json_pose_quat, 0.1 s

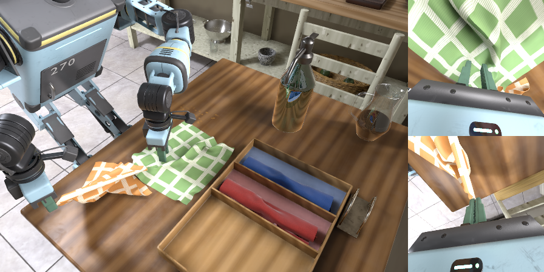R 521 -383 860, -1 0 -100, 97 -26 -1, 2. L 565 -67 773, 1 -1 -100, 50 -87 1, 23. Base. Camera 1020 -471 1446, -43 56 -71, 80 60 0
{"right": {"position": [0.521, -0.383, 0.860], "rotation": [0.002, -0.794, -0.608, 0.002], "gripper": 0.002}, "left": {"position": [0.565, -0.067, 0.773], "rotation": [0.005, 0.966, 0.257, 0.003], "gripper": 0.023}, "base": [0.000, 0.000, 0.000]}

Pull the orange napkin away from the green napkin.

{"right": {"position": [0.522, -0.385, 0.864], "rotation": [0.000, -0.794, -0.607, 0.005], "gripper": 0.000}, "left": {"position": [0.564, -0.064, 0.762], "rotation": [0.001, 0.966, 0.257, 0.003], "gripper": 0.013}}
